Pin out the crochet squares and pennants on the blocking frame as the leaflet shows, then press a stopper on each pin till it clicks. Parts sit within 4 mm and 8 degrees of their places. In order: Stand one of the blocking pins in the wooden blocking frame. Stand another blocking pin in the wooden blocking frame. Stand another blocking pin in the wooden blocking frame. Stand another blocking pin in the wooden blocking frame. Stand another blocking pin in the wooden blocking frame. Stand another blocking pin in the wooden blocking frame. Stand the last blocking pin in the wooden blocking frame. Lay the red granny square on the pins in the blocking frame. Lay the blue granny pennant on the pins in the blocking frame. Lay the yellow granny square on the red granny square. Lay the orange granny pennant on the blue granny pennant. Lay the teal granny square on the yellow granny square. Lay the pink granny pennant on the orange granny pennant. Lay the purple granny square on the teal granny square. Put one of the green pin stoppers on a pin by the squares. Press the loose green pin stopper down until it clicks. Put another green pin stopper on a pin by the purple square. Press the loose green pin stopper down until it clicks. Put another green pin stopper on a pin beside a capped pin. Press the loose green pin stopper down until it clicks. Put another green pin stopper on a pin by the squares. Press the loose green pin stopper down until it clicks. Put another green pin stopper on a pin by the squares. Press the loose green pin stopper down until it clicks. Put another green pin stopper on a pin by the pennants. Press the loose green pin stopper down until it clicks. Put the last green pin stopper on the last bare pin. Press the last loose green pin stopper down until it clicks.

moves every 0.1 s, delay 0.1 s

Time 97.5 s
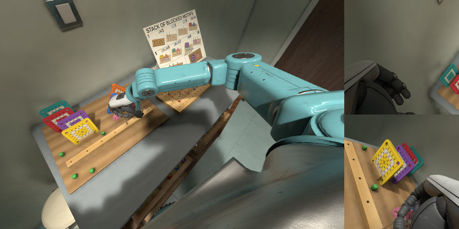C552 R450608332489599502403489521000t518537606i519553608m507544566e551556334 L374533285500600500555500416023t515472624i524435625m506435625e380541220 E467552

R508470506
R522475516
R535483525
R542487529
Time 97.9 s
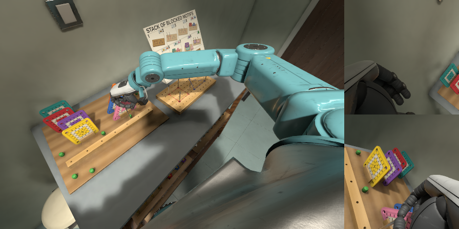C552 R456597337489599502403489521000t518537606i519553608m507544566e556551335 L374533285500600500555500416023t515472624i524435625m506435625e380541220 E467552

R543488530e540485495
R542488530
R542488530
R542489530500501499500
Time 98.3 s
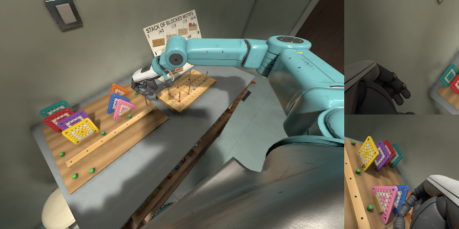C552 R474592349489599502403488521000t518537606i519553608m507544566e573545333 L374533285500600500555500416023t515472624i524435625m506435625e380541220 E467552

R542488531
R542488530
R543488530
R543488530
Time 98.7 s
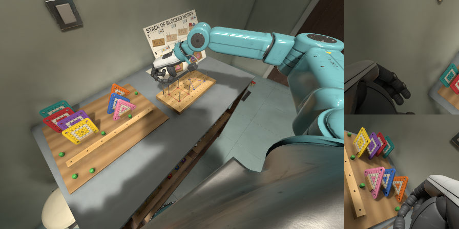C552 R492587362489599502403489522000t518537606i519553608m507544566e585542329 L374534285500600500555500416023t515472624i524435625m506435625e380541220 E467552

R542488530
R542489530
R542490531e510493494
R543494531
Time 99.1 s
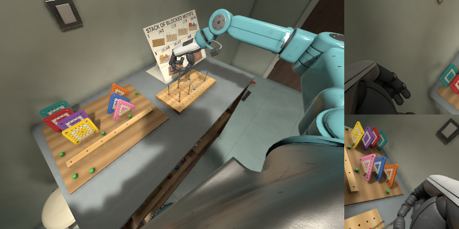C552 R510582375489599502403489521000t518537606i519553608m507544566e593541325 L374533285500600500555500416023t515472624i524435625m506435625e380541220 E467552

R542501530
R537518526
R529532521
R518541514501500500500
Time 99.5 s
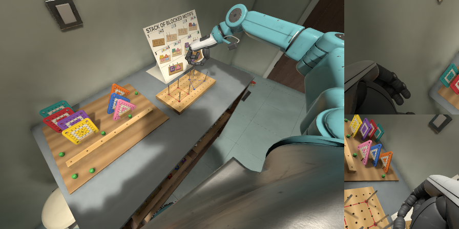C552 R527586386489599502403489521000t518537606i519553608m507544566e595540323 L374533285500600500555500416023t515472624i524435625m506435625e380541220 E467552

R509543507
R504536502
R501525500
R500512500
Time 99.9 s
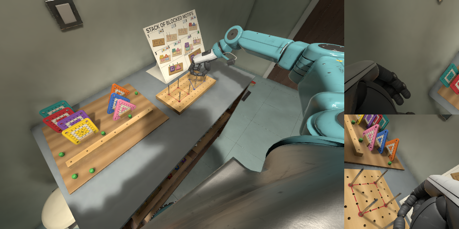C552 R531602389489599503403488521000t518537606i519553608m507544566e593546324 L374533285500600500555500416023t515472624i524435625m506435625e380541220 E467552

hold
R500500500
hold
hold
R499502501
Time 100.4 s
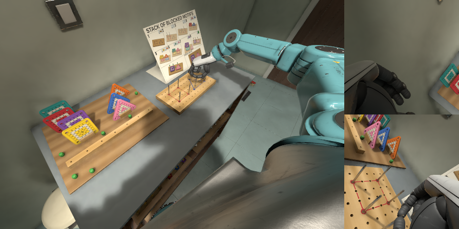C552 R531604389489599503403488521000t518537606i519553608m507544566e593547324 L374533285500600500555500416023t515472624i524435625m506435625e380541220 E467552

R499505501499500500500
R499506501
R500506501
R500506500
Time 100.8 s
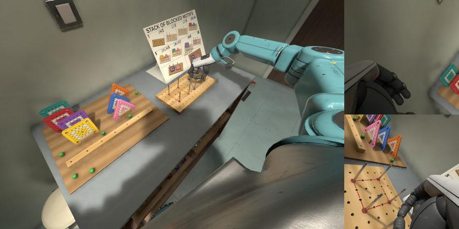C552 R531605390489599502403489521000t518537606i519553608m507544566e592548324 L374533285500600500555500416023t515472624i524435625m506435625e380541220 E467552

R500506500
R500505500
R500505500
R500506500
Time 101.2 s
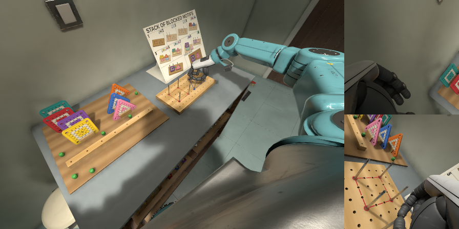C552 R531608390489599502403489521000t518537606i519553608m507544566e591549324 L374533285500600500555500416023t515472624i524435625m506435625e380541220 E467552

R500506500
R500506500
R500505500
hold
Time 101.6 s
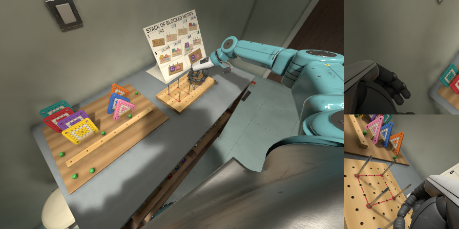C552 R531610390489599502403489521000t518537606i519553608m507544566e591550325 L374533285500600500555500416023t515472624i524435625m506435625e380541220 E467552

hold
Rt500502499
Rt500501500i500499500
Rt500499500i500501500
R500500500500500501500t500498500i500502500
Rt500498500i500502500
Rt500497501i499503500
Rt500494500i499508500m500500502
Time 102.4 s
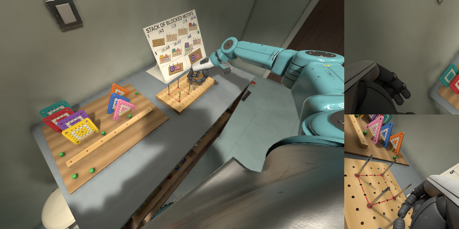C552 R531611390488599502403488521000t518535606i519555608m507544566e591550325 L374533285500600500555500416023t515472624i524435625m506435625e380541220 E467552

Rt500493501i499509499m500501503
Rt500497500m500501504
Rm500500505
Rm500499505
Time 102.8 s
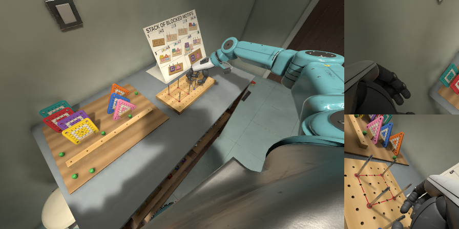C552 R531611390488599502403488521010t518529607i518563608m507544569e591550324 L374533285500600500555500416023t515472624i524435625m506435625e380541220 E467552

hold
hold
R500490500e502492501 L502508508499499501500e500500500
R500479500 L505516517498498502500e500499501
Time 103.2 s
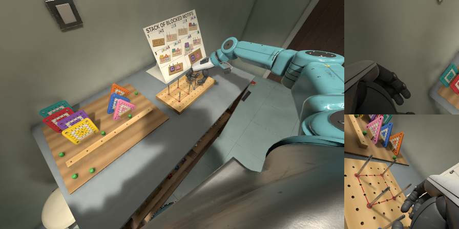C552 R531611390488599502403488521009t518530607i518564607m507543574e591550325 L374533285500600500555500416023t515472624i524435625m506435625e380541220 E467552

R500468500 L507526527497497503500e501497503
R500465500 L509533534497497504500e502496506
L510537538497496505500e507501517
R500499500 L511538540497496505500e512508527
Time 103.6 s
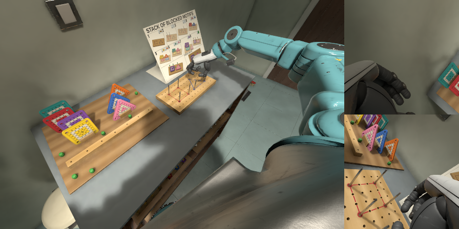C552 R530599390488599502403488521009t518530607i518564607m507543574e593545324 L377543295496600496558499419023t515472624i524435625m506435625e380540222 E467552

L511539541497496505500e515511530
L511539541497496505500
R500500500 L511538540497496505500
L511539540497496505500
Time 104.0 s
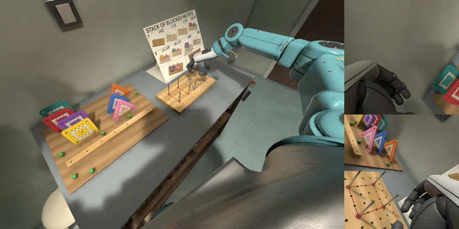C552 R530599390488599502403488521009t518530607i518564607m507543574e593545324 L381560312489599490563499422023t515472624i524435625m506435625e386543234 E467552

L511540539497496505500
L510542537497496505500
L508544529498497504500
L506545520499498503500
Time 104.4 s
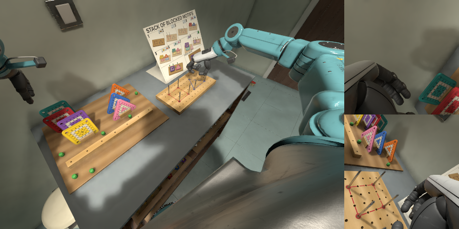C552 R530599390488599502403488521009t518530607i518564607m507543574e593545324 L385576328483597484568499427023t515472624i524435625m506435625e398547248 E467552

L503537511
L502527504
L501514501
L500505500
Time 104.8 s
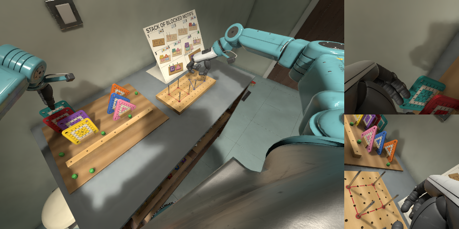C552 R530599390488599502403488521009t518530607i518564607m507543574e593545324 L387592333481597482569500428023t515472624i524435625m506435625e404553252 E467552

hold
hold
L499506499
L498513498
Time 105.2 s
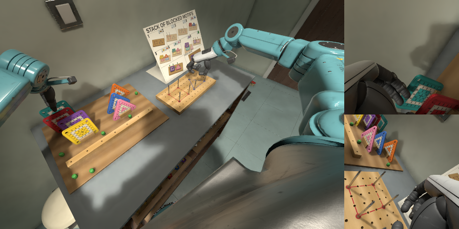C552 R530599390488599502403488521009t518530607i518564607m507543574e593545324 L387593333481597482569500428023t515472624i524435625m506435625e404554252 E467552

L497517497
L497518497t500498500i500502500m500503500e497505496
L497516496t500496500i500504500m500505500
L498512497t500496500i500504500
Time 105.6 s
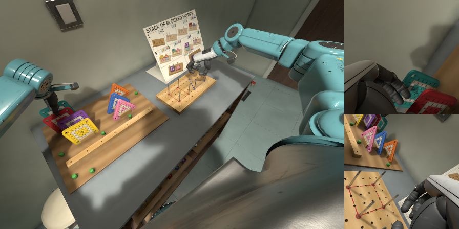C552 R530599390488599502403488521009t518530607i518564607m507543574e593545324 L386599332481597482569500428022t515472624i524435625m506435625e403557250 E467552

L499507499t500496500i500504500m500504500
Lt500497500i500503500
L500501500i500501500
Lt501493498i499503499m500504498
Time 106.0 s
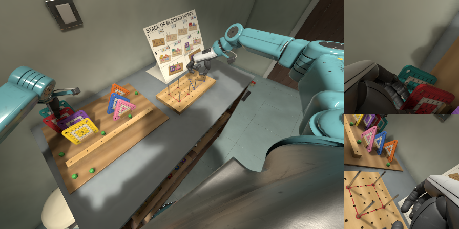C552 R530599390488599502403488521009t518530607i518564607m507543574e593545324 L385603332481597482569500428012t515467624i524440625m506441625e403558249 E467552

Lt500497500i500504500m500505500
Lt500497500
Li500503501m500503501
Lt500503500i500505500m500499500
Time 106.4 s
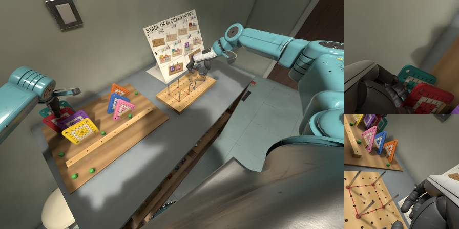C552 R530599390488599502403488521009t518530607i518564607m507543574e593545324 L385603332481597482569500428004t515463624i524443625m506445625e403558249 E467552

Li500505500
Lt500495499i499502499m500503499
Lt501486496i499503498m500507497
Lt502479493i498506497m499510496
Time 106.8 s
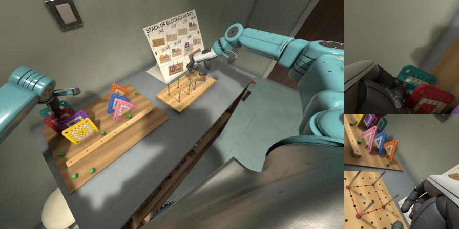C552 R530599390488599502403488521009t518530607i518564607m507543574e593545324 L385603332481597482569500428004t515465624i524447626m506445625e403558249 E467552

Li498508496
Lm499509496
hold
hold
L500490500
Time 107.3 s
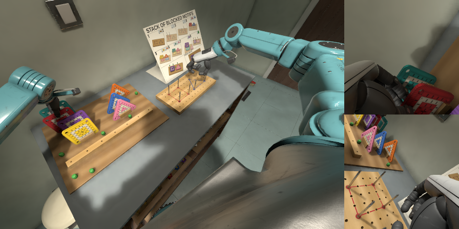C552 R530599390488599502403488521009t518530607i518564607m507543574e593545324 L385603332481597482569500428000t515461624i523447625m506447625e403558249 E467552

L500480500
L500470500
L500465500499500499500
L499455501
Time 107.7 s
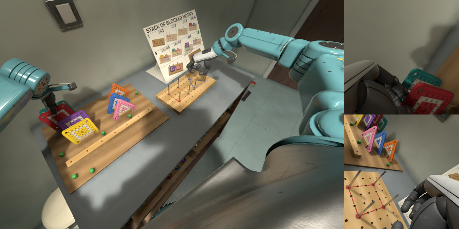C552 R530599390488599502403488521009t518530607i518564607m507543574e593545324 L385596332481597483569500428000t515461624i523446625m506447625e402555249 E467552

L500449500
L503446498500497497500
L506451496500494494500
L510468493500491490500
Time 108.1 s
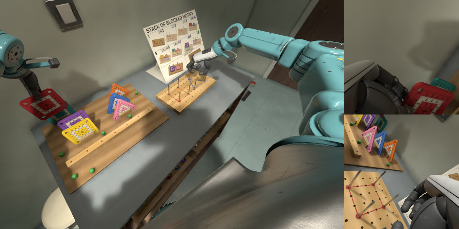C552 R530599390488599502403488521009t518530607i518564607m507543574e593545324 L385575331484597482570498429000t515461624i523446625m506447625e402545252 E467552

L512488491500489487500
L513502490500487486500e498497498
R500500500 L513508489500487485500e494498495
L513509489501487485500e494503494
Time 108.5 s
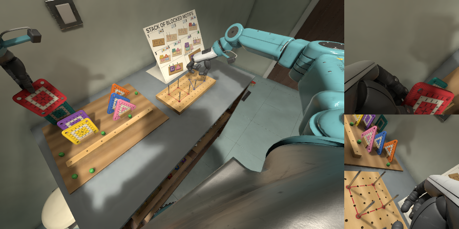C552 R530599390488599502403488521009t518530607i518564607m507543574e593545324 L391568328504598481579486440000t515461624i523446625m506447625e402540253 E467552

L514509489501487485500
L514510489500487485500
L513511488500487485500e493510493
L513510488500487486500t501483494m500509495e490506489
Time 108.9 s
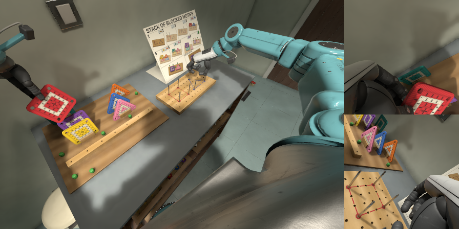C552 R531599390488599502403488521009t518530607i518564607m507543574e593545324 L398572323528595485584468456000t515461624i523446625m506447625e400544251 E467552

L513510488500487486500e488504487
L514510488500488485500e488504487
L514511488500488485500e486503483
L514511488501487485500e487506483
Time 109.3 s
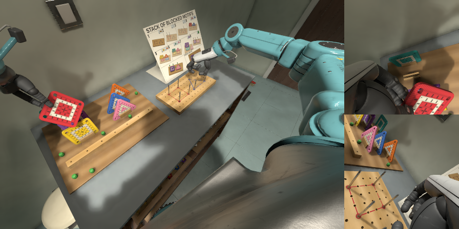C552 R531599390488599502403488521009t518530607i518564607m507543574e593545324 L404576318549587493582451471000t515461624i523446625m507447625e395546245 E467552

L514511488501487485500e490513484
L514510488500487485500
L515511488500488485500
L515511488501488485500
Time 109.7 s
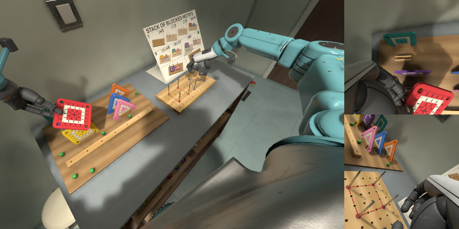C552 R531599390488599502403488521009t518530607i518564607m507543574e593545324 L411580314567574505574434486000t515461624i523446625m507447625e391551238 E467552

L515511488501487485500
L515511488500487485500
L515511487500488485500
L515511487500488485500
